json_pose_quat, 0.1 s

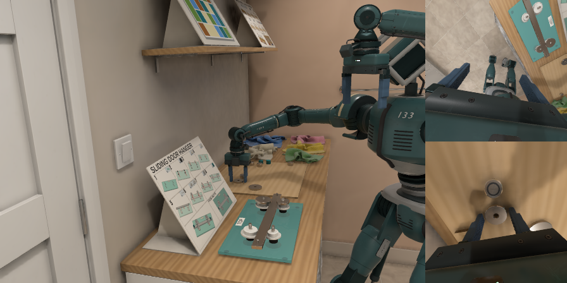R 419 -536 20, 1 1 -100, -75 66 0, 55. L 389 148 434, 0 0 -100, 0 -100 0, 110. Base. Camera 1125 869 570, -38 -90 -23, -92 40 -5
{"right": {"position": [0.419, -0.536, 0.020], "rotation": [0.006, -0.410, 0.912, 0.003], "gripper": 0.055}, "left": {"position": [0.389, 0.148, 0.434], "rotation": [0.000, 1.000, 0.000, 0.000], "gripper": 0.110}, "base": [0.000, 0.000, 0.000]}

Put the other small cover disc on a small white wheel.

{"right": {"position": [0.420, -0.536, 0.020], "gripper": 0.035}}
